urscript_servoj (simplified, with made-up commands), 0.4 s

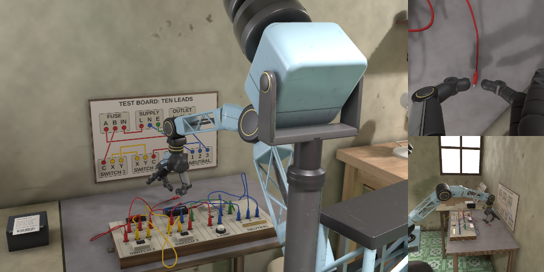R joints 20 42 29 70 -18 69 -10, 876 -50 856, 7 3 -100, 95 29 8, 20, tips 0 -23 158, 30 123 158, 0 20 160, -30 121 161. Torso joints 239. Camera -469 645 1519, 82 -51 -27, -53 -85 0
servoj([0.3528, 0.7252, 0.4990, 1.2206, -0.3201, 1.1986, -0.1681])
rq_move(221)
set_thumb([0.000, -0.023, 0.158])
set_index([0.030, 0.123, 0.158])
set_middle([0.000, 0.020, 0.160])
set_ring([-0.030, 0.121, 0.161])
set_torso([0.239])

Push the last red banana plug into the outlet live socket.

servoj([0.3330, 0.7417, 0.4662, 1.2378, -0.3171, 1.1621, -0.0769])
set_index([0.030, 0.125, 0.157])
set_middle([0.000, 0.021, 0.160])
set_ring([-0.030, 0.125, 0.156])
